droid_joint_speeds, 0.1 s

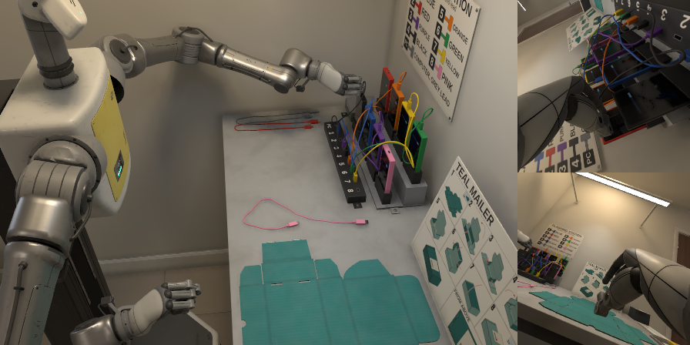R joints -15 69 -69 120 -111 -75 145, 276 -237 99, 84 31 -44, 47 -2 88, 9, tips 17 33 122, 18 68 124, 7 47 81, -11 44 71. L joints 35 65 -48 87 49 4 -58, 804 431 198, 96 18 -23, -20 98 -4, 0, tips 18 -43 121, 19 -58 122, 7 -48 73, -11 -44 66. Torso joints 802. Base. Camera 399 -912 1025, 3 76 -65, 100 -8 -4

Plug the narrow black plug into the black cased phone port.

[0.00, 0.00, 0.00, 0.00, 0.00, 0.00, 0.00, 0.91, 0.000, 0.000, 0.000, 0.000, 0.000, 0.000, 0.000, 0.000, 0.000, 0.000, 0.000, 0.000, 0.00, 0.00, 0.00, 0.00, 0.00, 0.00, 0.00, 0.89, 0.000, 0.029, -0.002, 0.001, -0.020, 0.003, -0.002, 0.005, -0.009, 0.000, 0.015, 0.012, 0.000, 0.000, 0.000, 0.00]
